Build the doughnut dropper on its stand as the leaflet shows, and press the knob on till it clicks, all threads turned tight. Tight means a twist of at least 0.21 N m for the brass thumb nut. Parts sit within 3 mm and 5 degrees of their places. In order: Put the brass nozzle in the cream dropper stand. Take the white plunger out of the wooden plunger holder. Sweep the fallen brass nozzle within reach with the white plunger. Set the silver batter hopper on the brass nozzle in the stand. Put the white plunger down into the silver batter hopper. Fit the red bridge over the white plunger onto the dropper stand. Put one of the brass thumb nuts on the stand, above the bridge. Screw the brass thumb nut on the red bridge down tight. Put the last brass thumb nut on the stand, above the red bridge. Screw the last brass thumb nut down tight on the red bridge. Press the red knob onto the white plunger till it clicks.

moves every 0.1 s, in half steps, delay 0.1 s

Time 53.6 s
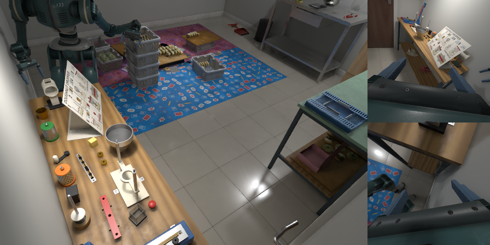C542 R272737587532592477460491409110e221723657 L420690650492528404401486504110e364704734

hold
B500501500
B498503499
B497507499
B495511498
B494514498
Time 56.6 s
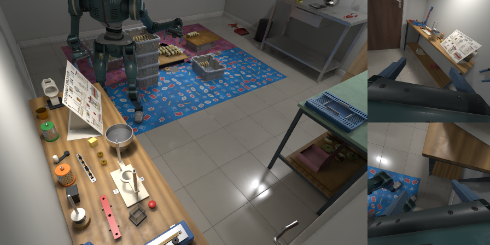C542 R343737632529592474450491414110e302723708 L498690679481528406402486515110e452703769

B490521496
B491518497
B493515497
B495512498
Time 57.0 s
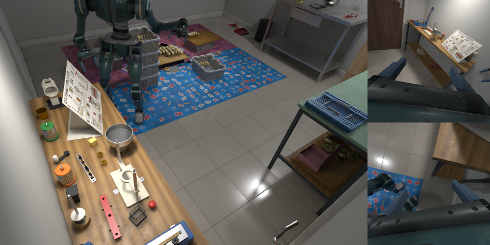C542 R351737637529592473449491414110e310723712 L506690681480528406402486516110e461703772

B497509498
B498505499
hold
hold
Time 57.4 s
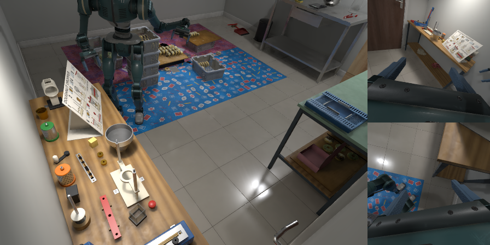C542 R354737638529592473449491414110e312723714 L509690682480528406402486517110e463703773

hold
hold
hold
L500500498
L501502494500500498500
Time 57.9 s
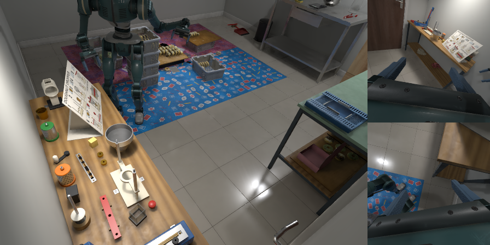C542 R354737638529592473449491414110e312723714 L509690682480528406402486517110e463704773

L499502486499502496500
L500504478498502492500
L500506467500502488500e515500493
L496506460499504486500e521498492
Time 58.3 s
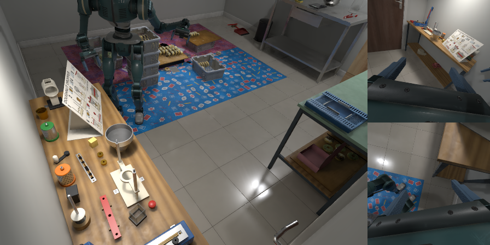C542 R354737638529592473449491414110e312723714 L509691678480528406402490518110e465704771

L495506452499504482500e524500489
L493504444496504480500e526502485
L492504436495504476500e529502480
L490500429493502475500e530502478
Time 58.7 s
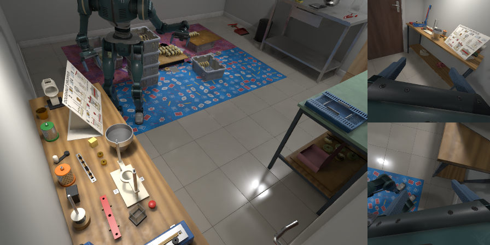C542 R354737638529592473449491414110e312723714 L508692668481529406402504521110e471704768

L487494423490500471500e534502475
L485486421486498472500e534502473
L485474421483496475500e531502472
L484462428477494478500e529500472
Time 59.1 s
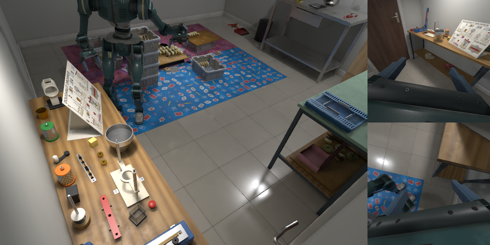C542 R354737638529592473449491414110e312723713 L505690651486525404405525520110e478705762

L481450434472490481500e526500475
L480438441467488486500e522502475
L478426449464490493500e519502474
L474414460458492496500e517502474
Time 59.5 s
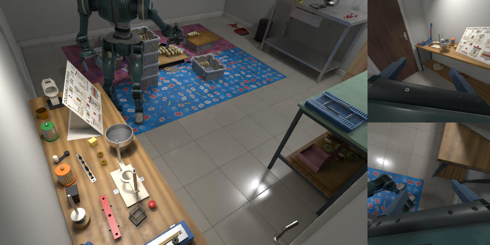C542 R354737638529592473449491414110e312723714 L501679637495505400408539506110e483705757

L468404474453492499500e516504477
L461394487447494502500e514504477
L453386501442500505500e513502475
L446382517438506504500e515500475
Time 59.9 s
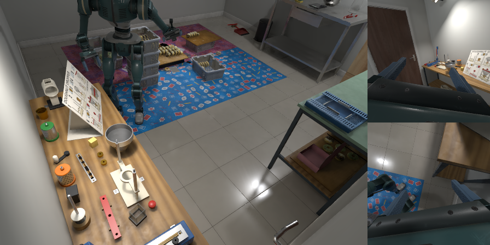C542 R354737638529592473449491414110e312723714 L494658632500470405409539488110e486706751

L439384534435508500500e517500472
L427382553431510493500e518502466
L423390568427508482500e519504460
L416404573424500466500e519504450
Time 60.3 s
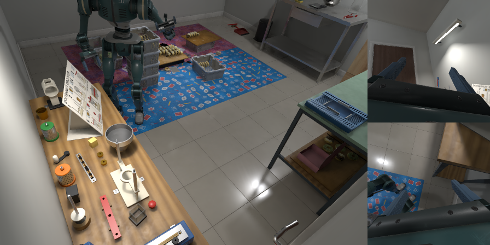C542 R354737638529592473449491414110e312723714 L480633640494429430408532476110e489707744

L415428567430486453500e515504442
L418454550436472445500e513504438
L421472534440458440500e512504435
L420486518441448438500e511500433
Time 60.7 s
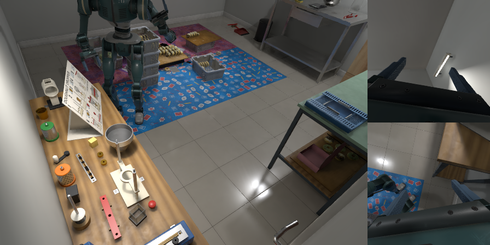C542 R354737638529592473449491414110e312723714 L463619653471410468427542446110e492708731

L416496508441444436500e513494432
L409504503436444435500e515486432
L401516505431446436500e520478433
L392528511422450434500e524470434
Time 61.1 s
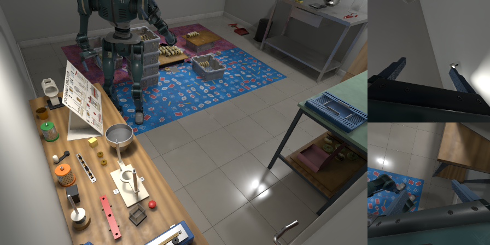C542 R354737638529592473449491414110e312723714 L444618655439421489476531408110e495706717

L389544515415458431500e529464437
L394562519411466428500e529454441
L406580518408474426500e531450447
L421594515406482426500e532444453
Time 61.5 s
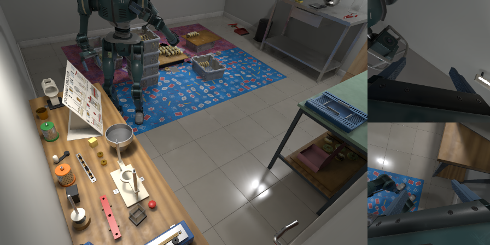C542 R354737638529592473449491414110e312723713 L421629658409460506506472404110e500698704

L442604505406490426500
L466608494409496428500
L490608482415500427500
L513598471421502430500
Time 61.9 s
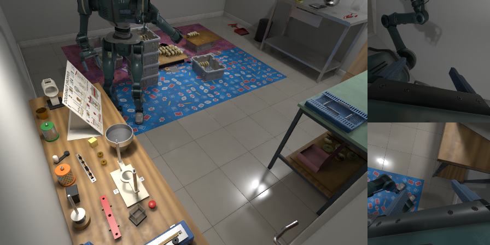C542 R354737638529592473449491414110e312723713 L410650659402517508482420443110e506686696

L532588463425504431500e526440489
L547576458432506434500e526442495
L558562454440506434500e524448497
L566548453447506437500e518452497
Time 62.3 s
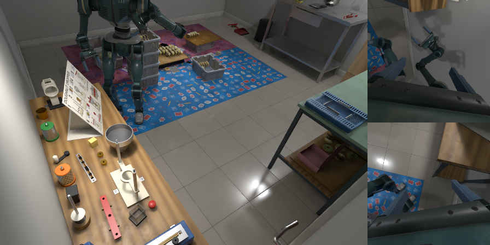C542 R354738638529592473449491414110e312723714 L417668651422562489439421490110e511674695

L570534454454506442500e517456503
L571524458461506446500e516462507
L570514462466506450500e511468506
L567506467471504455500e507472505
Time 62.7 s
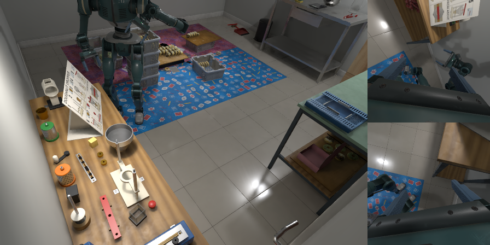C542 R354737638529592473449491414110e312723714 L431675641452581467413454514110e514666696

L564500471476502458500e510474508
L557498477479502463500e505478507
L549494480484500469500e507484507
L542494484487500474500e503486504
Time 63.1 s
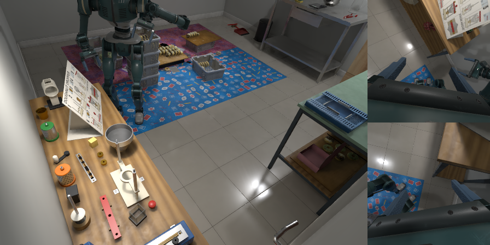C542 R354737638529592473449491414110e312723714 L444676635475585453404484522110e516661697

L532494488490500480500e505486507
L523496493493500485500
L513496495496500491500
L506498499
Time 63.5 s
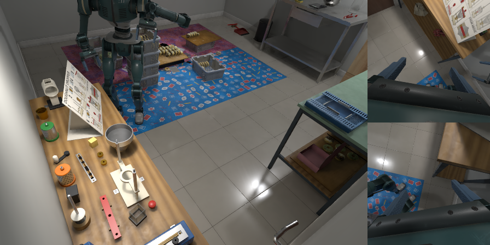C542 R354737638529592473449491414110e312723714 L450674633487584447403499523110e516659698

hold
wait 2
R500500498
R498498492496500501500
R495494483490498502500
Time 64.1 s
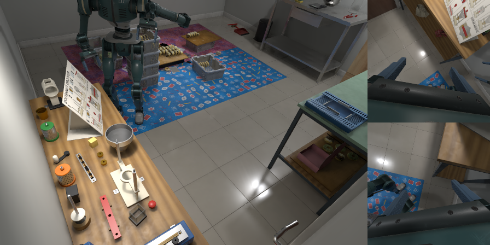C542 R354737638529592473449491414110e312723713 L451674633488584447403500523110e516659698

R491490473485498505500
R487486462479498508500
R482482450473496509500
R479474443467494510500
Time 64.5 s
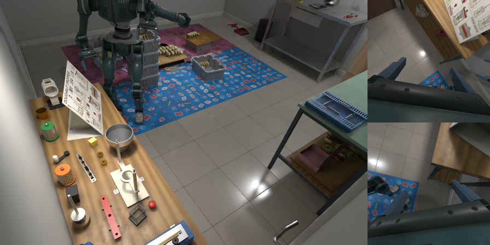C542 R351735631525589462451478416110e310722712 L451674633488584447403500523110e516659698

R475466436460494514500
R473454426455492519500
R471444422452490524500
R468432421446488529500
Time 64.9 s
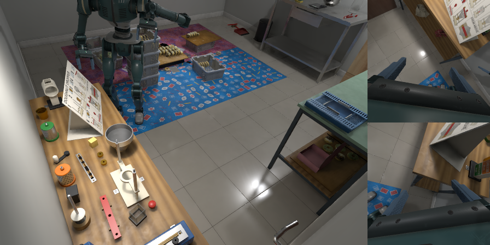C542 R346727617519577439460449424110e306720709 L451674633488584447403500523110e516659698

R468418421441486532500
R469402425436484537500e475490488
R475390432433482544500
R483378444430482550500
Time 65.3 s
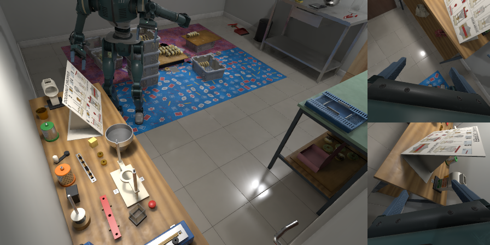C542 R340709600511547412485414452110e300718706 L451674633488584447403500523110e516659698

R491368455429482554500
R503366473428480559500
R516362487425478565500
R530366506424478570500
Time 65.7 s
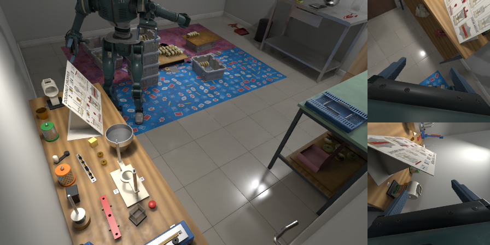C542 R339681592515501401528404503110e292713702 L451674633488584447403500523110e516659698

R543378524424480572500
R557396540423480576500
R566412555422478580500
R572436568424478580500
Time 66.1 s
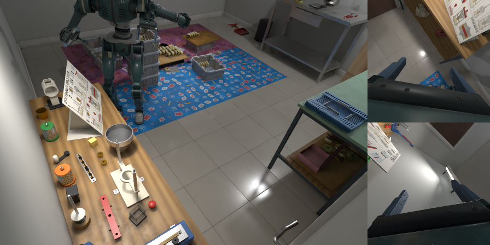C542 R348656598540463416567449554110e285707699 L451674633488584447403500523110e516659698

R574458579424478580500
R574480588420476583500
R568504591421476585500
R559524593421474587500e463454487
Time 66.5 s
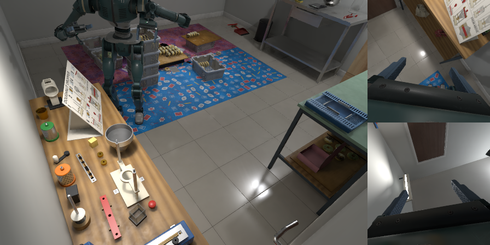C542 R364649615576459450563530572110e278700696 L451674633488584447403500523110e516659698

R541542588423474588500e463452489
R522560581424474590500e461448489
R499572569428476591500e460444493
R475576552432478593500e462440495
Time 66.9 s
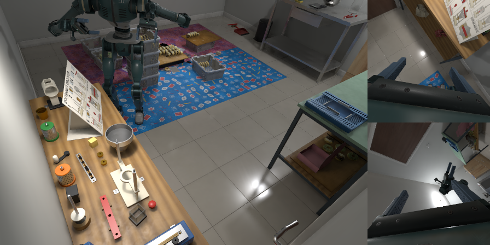C542 R371659632598498480511590543110e270689695 L451674633488584447403500523110e516659698

R454574535436480592500e465438497
R432568519442482589500e465438501
R415556504449488585500e469442506
R403542494455494582500e473446509
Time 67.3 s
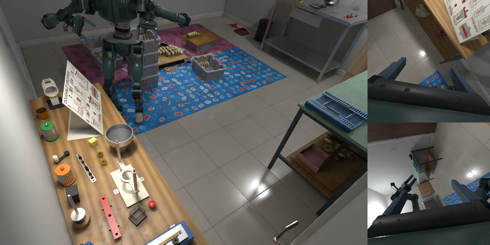C542 R360674639583552481447585498110e262676695 L451674633488584447403500523110e516659698

R398526491460498577500e478450512
R400512489466500568500e482456514
R404500488471504561500
R410492489476506554500
